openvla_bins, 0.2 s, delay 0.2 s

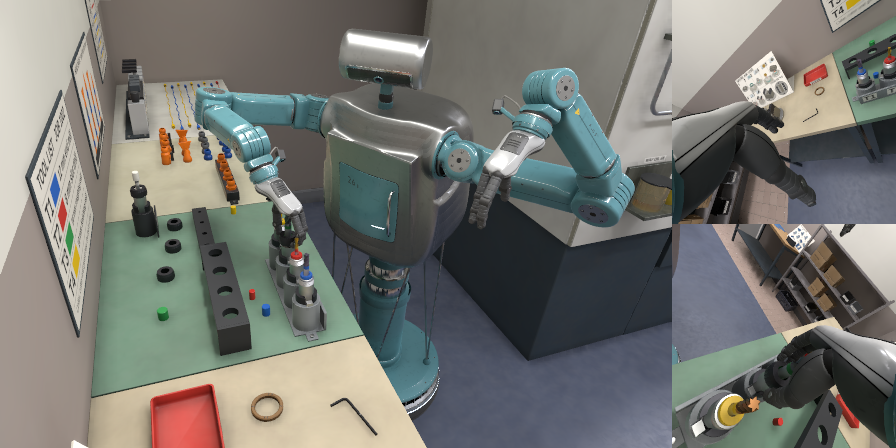R -111 27 1127, -4 85 53, 71 40 -59, 46, tips 16 17 125, 24 78 126, 6 77 126. L 280 -31 881, -4 85 52, 65 -38 66, 96, tips 15 12 123, 21 -106 124, 4 -106 125. Base. Camera 1604, 4 -85 -52

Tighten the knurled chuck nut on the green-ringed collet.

128 128 127 131 59 85 123 128 128 128 128 128 128 128 128 128 128 128 128 128 128 128 255 128 128 128 128 128 128 128 128 128 128 128 128
